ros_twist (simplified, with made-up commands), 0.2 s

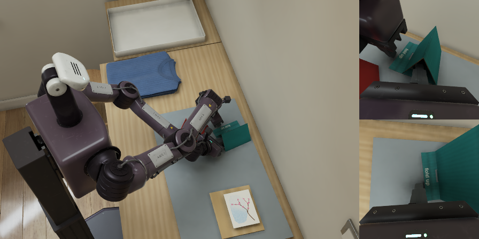R 661 14 29, 32 -5 -95, -18 -98 -2, 0. L 627 -72 24, 88 10 -47, 12 -99 1, 0. Base. Camera -68 -856 1544, 31 52 -79, 83 -56 -4

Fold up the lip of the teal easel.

right_twist: {linear: {x: -0.001, y: -0.021, z: -0.017}, angular: {x: 0.00, y: 0.00, z: 0.00}}
right_gripper: {position: 0.000}
left_twist: {linear: {x: 0.000, y: 0.000, z: 0.000}, angular: {x: 0.00, y: 0.00, z: 0.00}}
left_gripper: {position: 0.000}
cmd_vel: {linear: {x: 0.000, y: 0.000}, angular: {z: 0.00}}
